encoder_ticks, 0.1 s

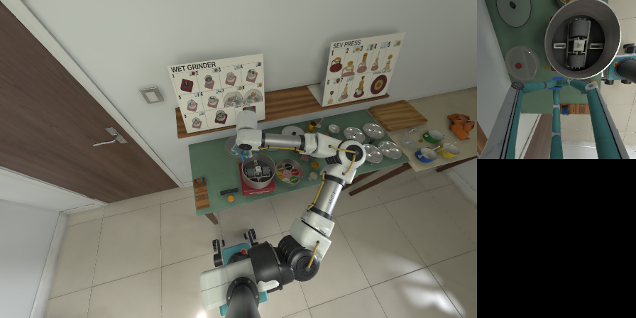R joints 123 46 -97 119 105 -91 -72, 549 -159 272, 14 -1 -99, -80 59 -12, 1, tips 0 -6 198, 4 2 199, -10 5 199. Torso joints 286. Base. Camera 120 -23 1013, 48 -12 -87, -25 -97 0
3452,2574,941,3400,3247,1015,1231,1,0,-6,198,4,2,199,-10,5,199,286,0,0,2048

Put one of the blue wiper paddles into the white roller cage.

3459,2662,929,3414,3234,992,1165,5,0,6,194,-11,-6,192,8,-5,192,286,0,0,2048
